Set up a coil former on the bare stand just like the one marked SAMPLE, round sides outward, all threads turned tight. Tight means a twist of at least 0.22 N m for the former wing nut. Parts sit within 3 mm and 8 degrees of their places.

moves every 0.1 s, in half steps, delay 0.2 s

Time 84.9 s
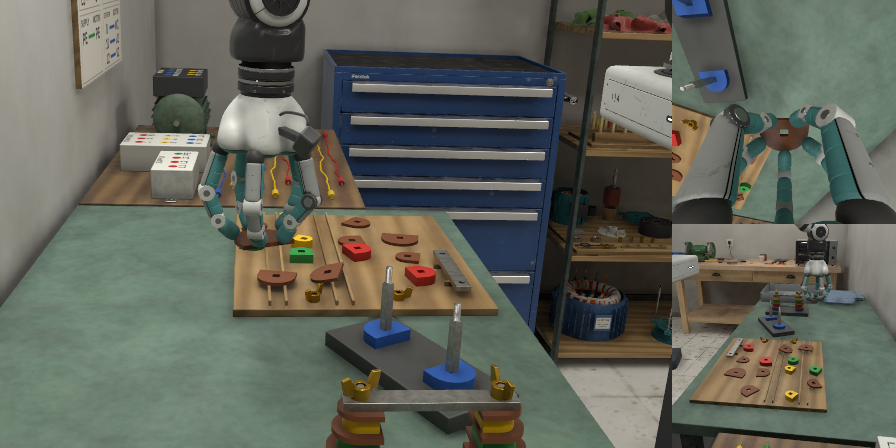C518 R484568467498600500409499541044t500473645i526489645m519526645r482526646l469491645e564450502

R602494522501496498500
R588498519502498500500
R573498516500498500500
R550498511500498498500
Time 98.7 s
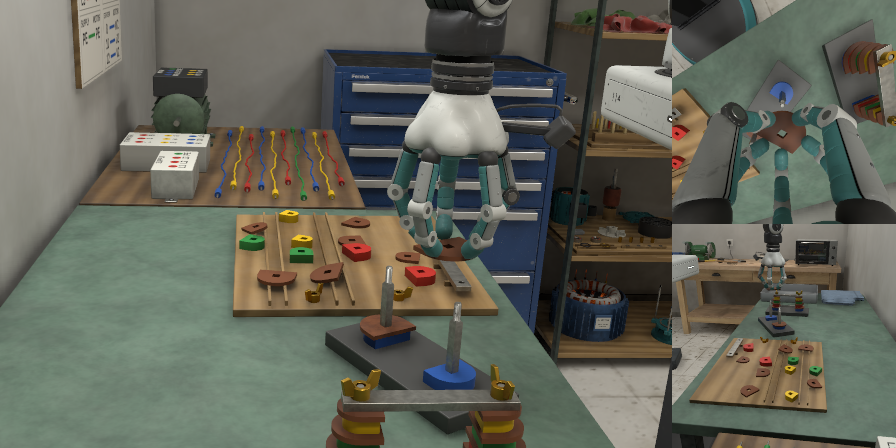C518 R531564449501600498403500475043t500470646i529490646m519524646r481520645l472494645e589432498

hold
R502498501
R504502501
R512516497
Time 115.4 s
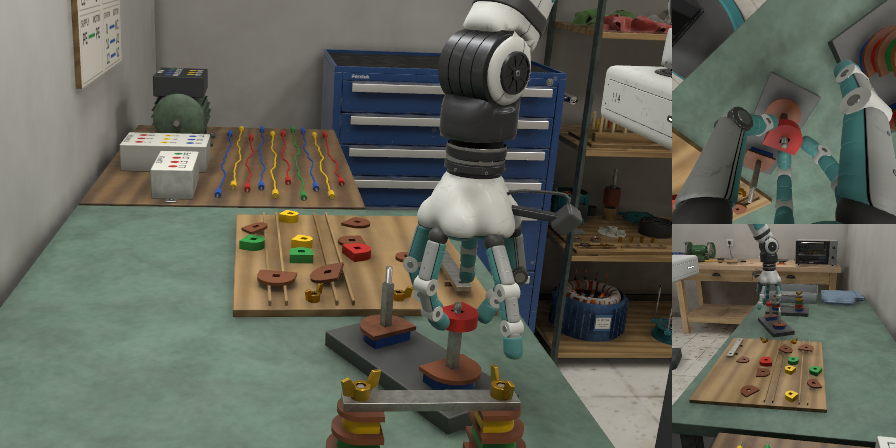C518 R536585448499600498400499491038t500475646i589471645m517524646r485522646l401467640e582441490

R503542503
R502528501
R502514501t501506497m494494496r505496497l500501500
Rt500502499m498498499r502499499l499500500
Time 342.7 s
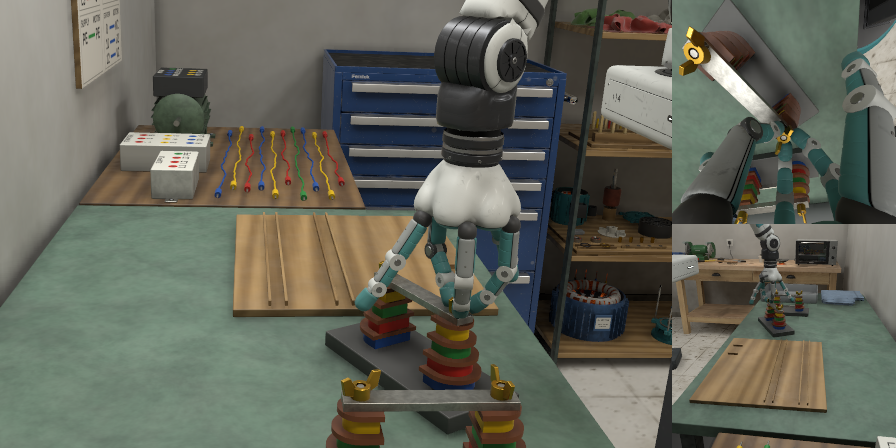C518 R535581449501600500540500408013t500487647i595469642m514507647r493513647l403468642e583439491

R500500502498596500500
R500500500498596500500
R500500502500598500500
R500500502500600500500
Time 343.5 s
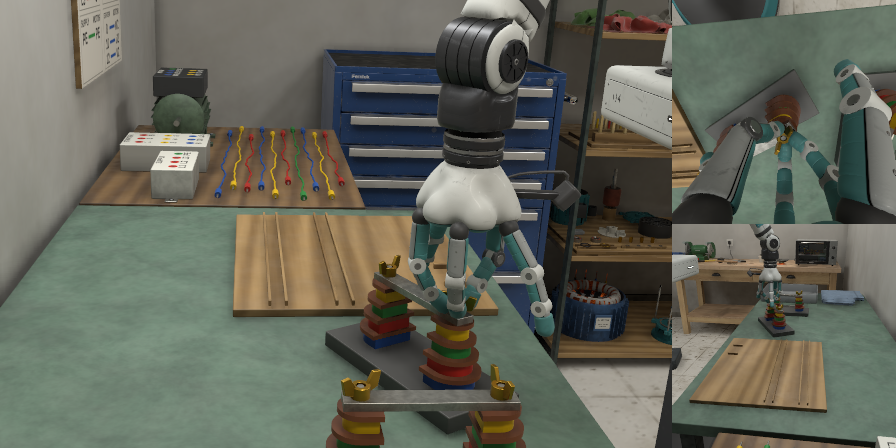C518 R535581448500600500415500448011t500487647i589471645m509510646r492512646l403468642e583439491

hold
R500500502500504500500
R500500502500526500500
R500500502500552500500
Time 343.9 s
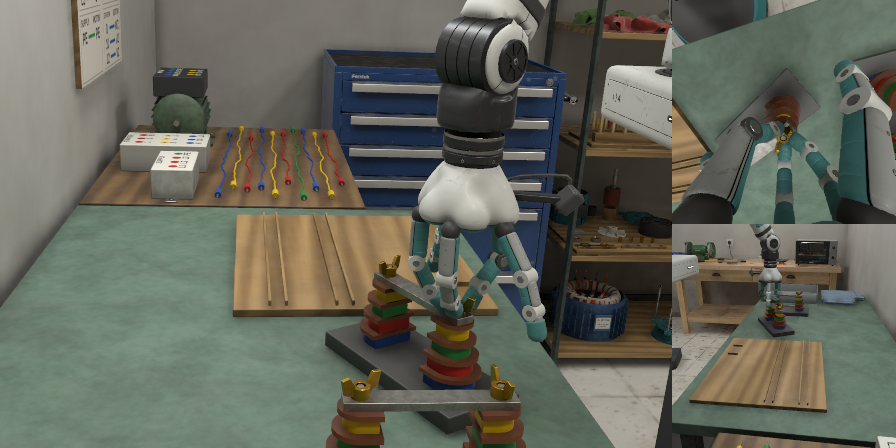C518 R535581448500600500410500456011t500487647i589471645m508511647r492512647l403468642e583439491

R501500504500568500500
R501500504500576500500
R500500502500580500500t501511493m492496495r502488493
R502500501500582502500
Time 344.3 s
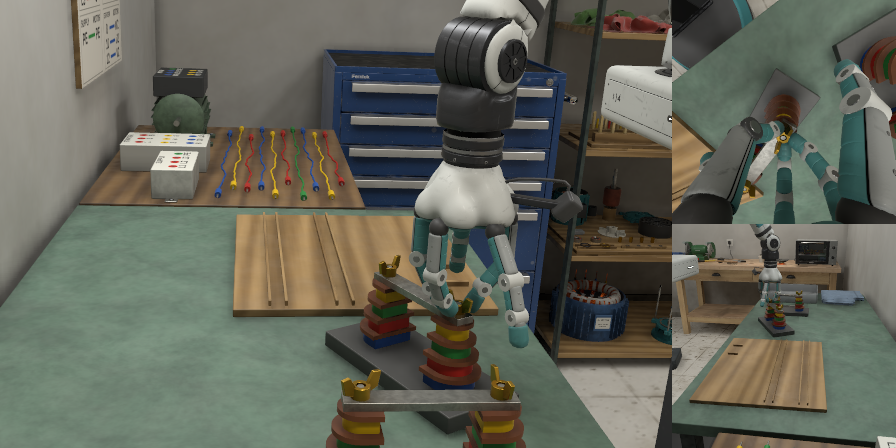C518 R535581448500600500401500488011t500487647i589471645m507511647r492512647l403468642e583439491

R503500503500586502500
R503500503500588500500
R503500503498590500500
R503500503500592500500
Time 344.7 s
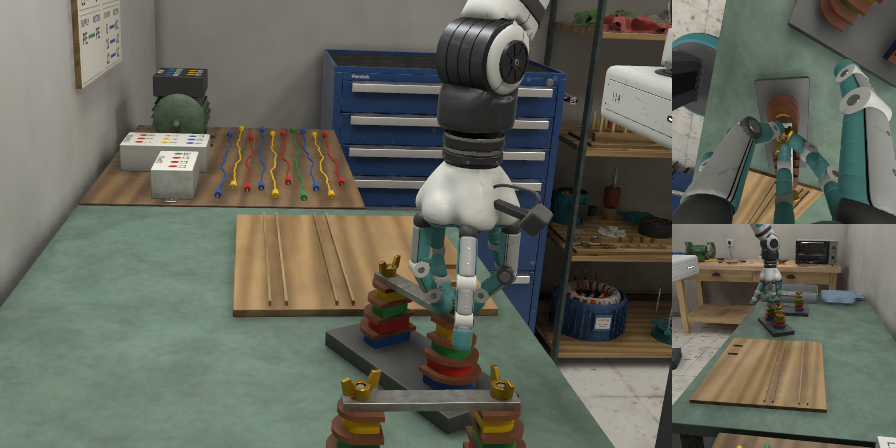C518 R535582448500600501413500549011t500487646i589471645m507511646r492512646l403468642e583439491

R505500503500594500500t501511494m495491495r498485494
R502500501500588500500t501511495m495492496r494483495
R500500500500556500500t501511494m494493496r489482496
R500500500500484500500m489493494r492485497
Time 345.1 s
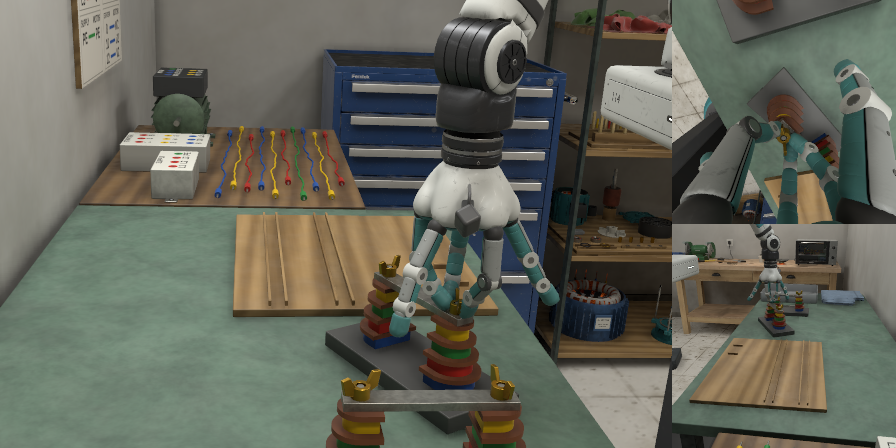C518 R535582449500600500463500593014t500486646i589471645m509510646r502517645l403468642e583439491

hold
hold
R500500500500502502500m490494495r494486497
hold
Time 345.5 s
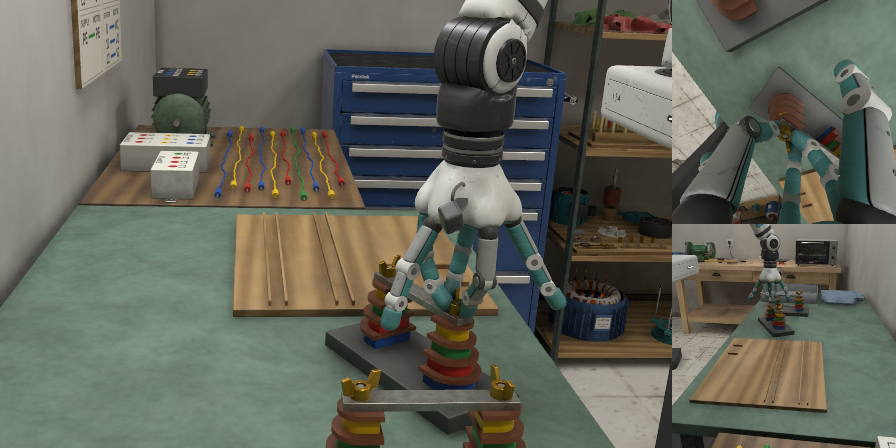C518 R535581449501600500470500595016t500486647i589471645m512508646r504518645l403468642e583439491

R502498501500500500500
hold
Rm491493495r495486496
hold
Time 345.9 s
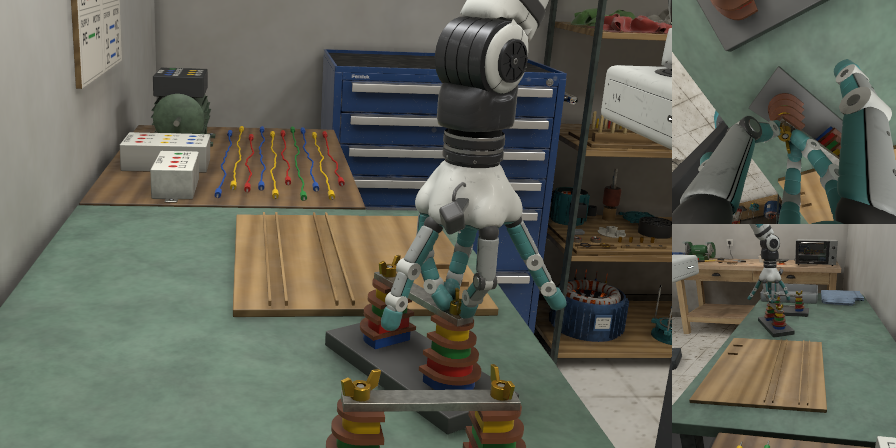C518 R535581449501600500469500595016t500486647i589471645m512508647r504519645l403468642e583439491

R502498501500500500500
hold
hold
hold
R502498501499478502500t499511494m492494495r500490496
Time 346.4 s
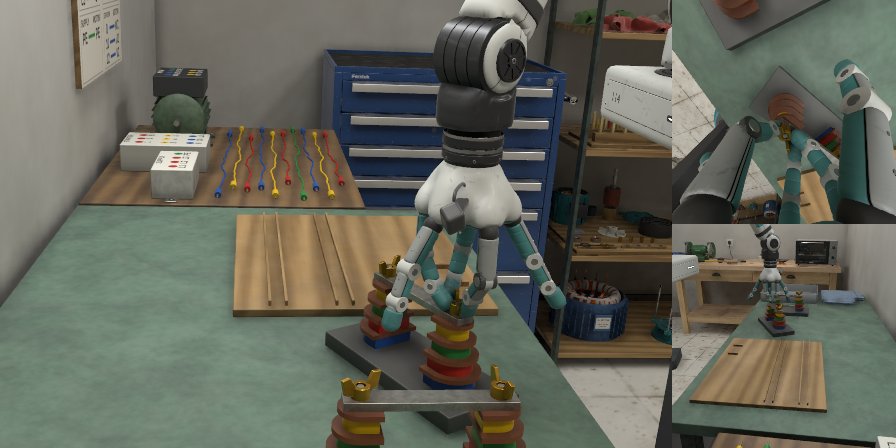C518 R535581449501600501468500595016t500485647i589471645m512508647r504518645l403468642e583439491

R500500500499452502500t500505498m497497498r499495499l499500499
R500500500499440502500t500499500m501500500r500501500l499500500
R502500501498438500500m503500500l499500500
R502500501500438500500t500499500r501502499
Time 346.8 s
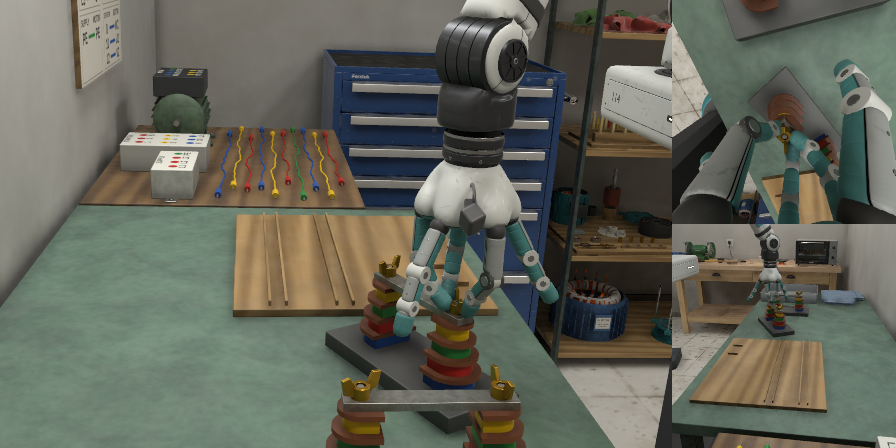C518 R535581449500600500447500585015t500485647i589471645m511509647r501518645l404469643e583439491

R502500501500442500500t500499500m502500500r500501499
R502496501498462500500t500498500i502500499m501502500r499501500l499499499
R503492503t500497500m502504500r498502500
R501486504i503499499m502504500l496499498
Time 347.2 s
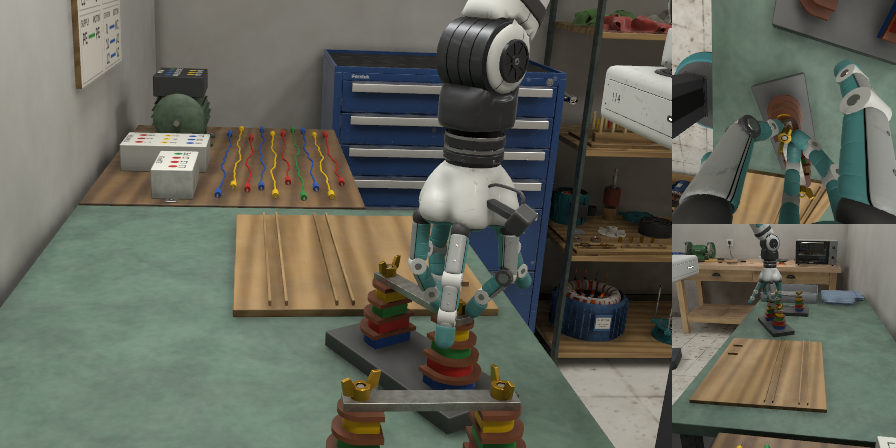C518 R535581449500600500416500554019t500484647i589471645m513509647r502520645l404469643e583439491

R500478502i511496493m499504500r493498501l494498496
R500468502i515495491m498503500r491496501l490497493
R502464501i514495490m497502500r492496501l487496490
R502474501i512496491r494497501
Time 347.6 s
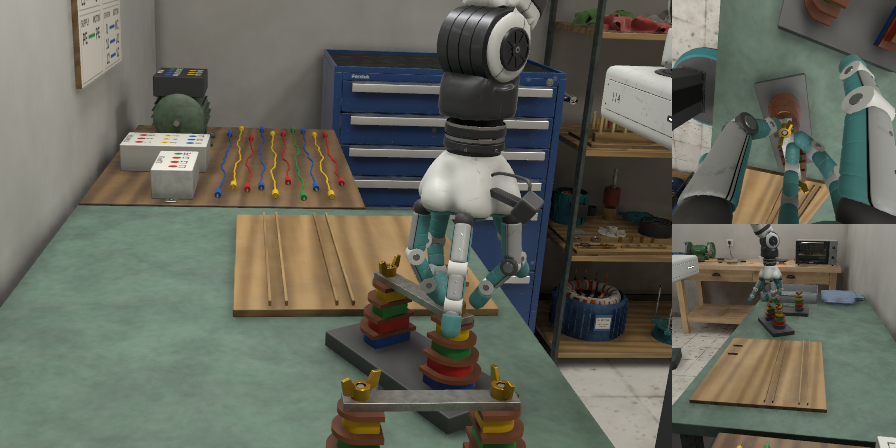C518 R535578449500600499415500552023t500481647i596469641m514514647r497520646l401468641e585438492

Rl492498493
Ri505499496
Ri502500498l497499497
R502496501t500499500i501500499m500501500r499501500l497499497
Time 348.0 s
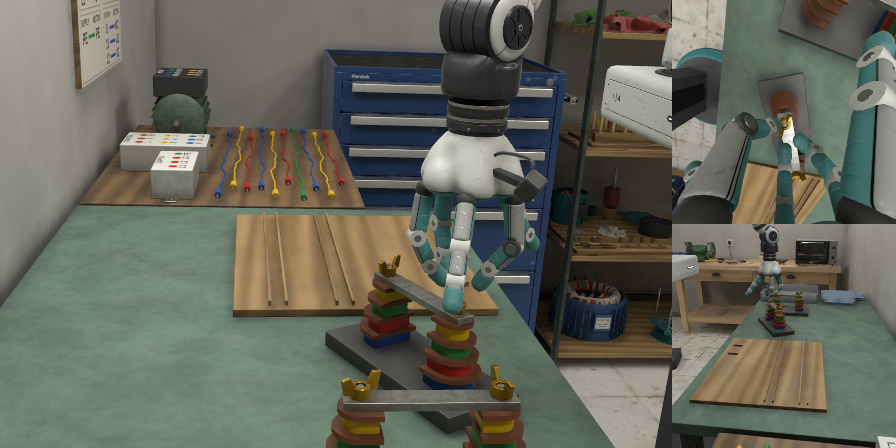C518 R535574449500600499415500553022t500481647i611464631m512515647r489516647l390464632e587435494

R502482501t500495500m502504500r497503500
R503462503t500492500i503499497m504507500r495506500
R503436505t500490500m506508500r493508500
R506414507t500489499m507509500r493509500
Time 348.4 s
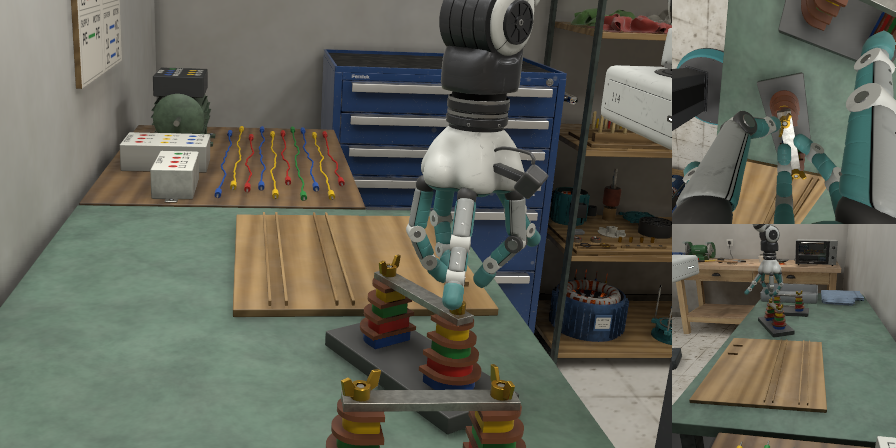C518 R535572449500600499415500553027t500478647i611464631m513517646r488517647l389464631e587435495

R515400513t500490499i502499498m507509500r494509500
R526398525r496506500
R544414539t500497500
R557436550502500500500m501501500
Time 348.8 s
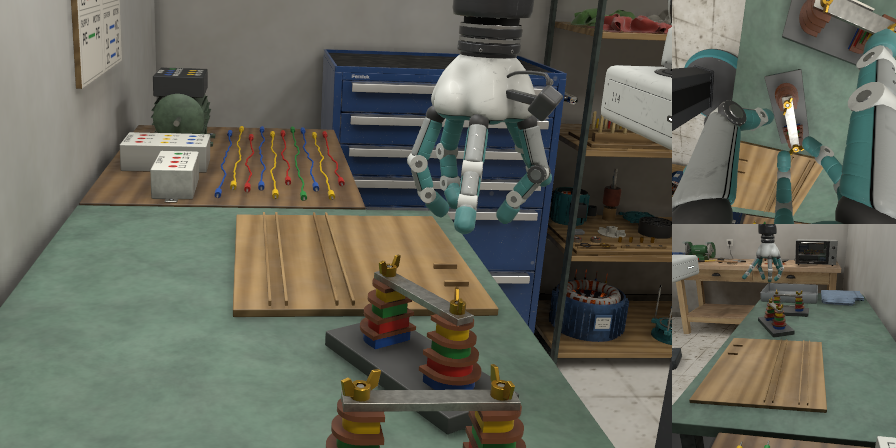C518 R537553451500600499415500553052t500465646i612464630m520528646r480527647l389464631e596427502

R562466553
R556490549
R539500534
R521500520
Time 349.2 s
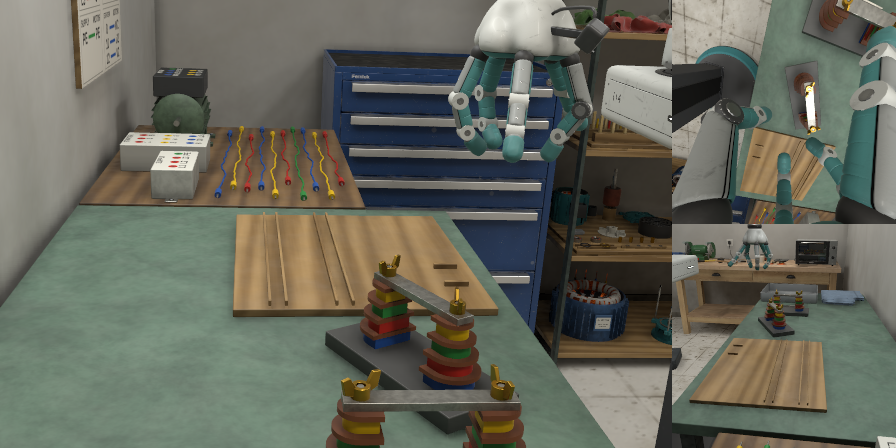C518 R549541461499600499415500552057t500463646i613463629m522530646r479529647l389464631e610419515

hold
hold
R500498502
hold
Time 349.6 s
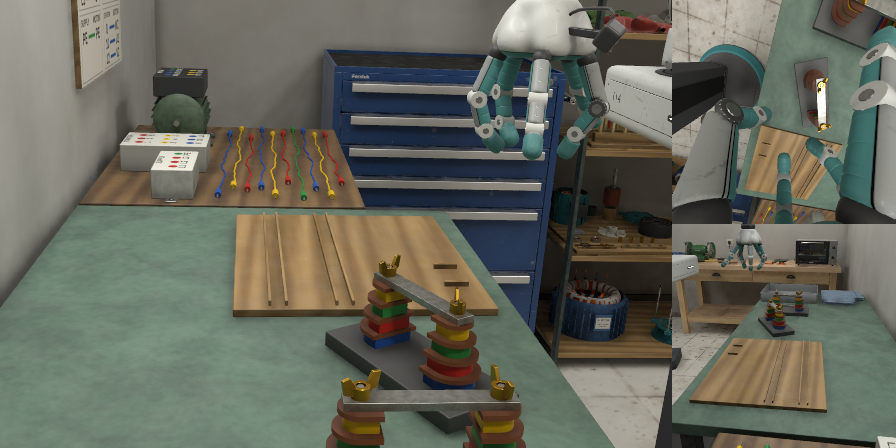C518 R553542464499600500415500552057t500463646i613463629m522530646r479529647l389464631e615417518

hold
hold
hold
hold
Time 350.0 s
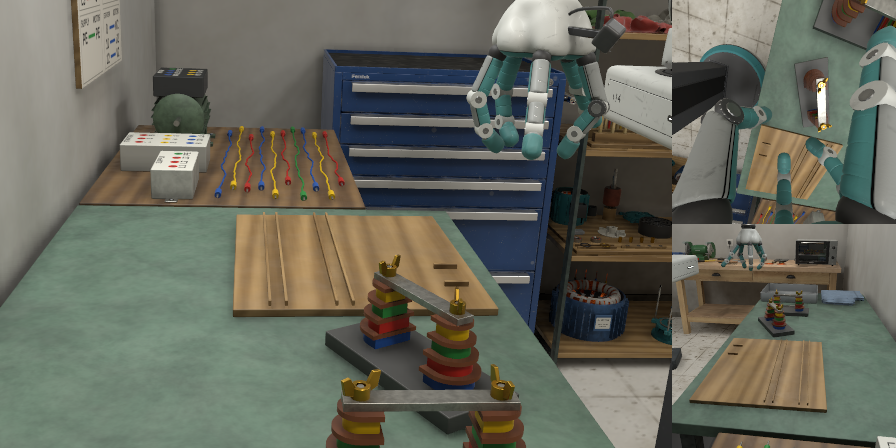C518 R553541464500600500415500553057t500463646i613463629m522530646r479529647l389464631e615417518

hold
hold
hold
hold
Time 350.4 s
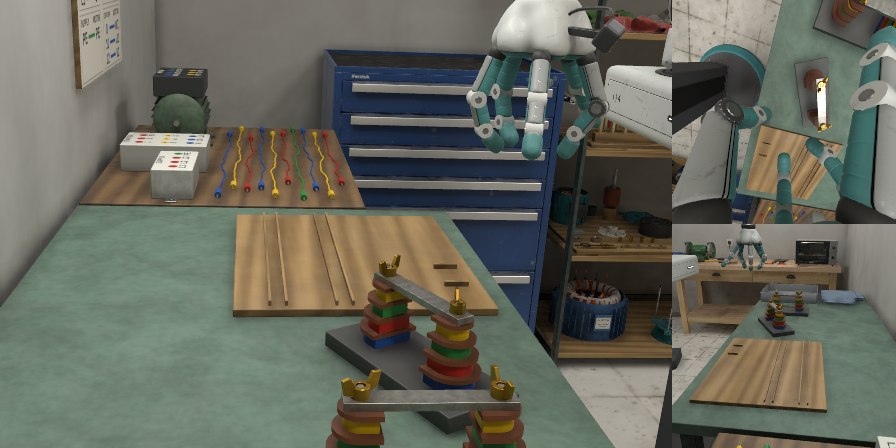C518 R553541464500600500415500553057t500463646i613463629m522530646r479529647l389464631e615417518

done
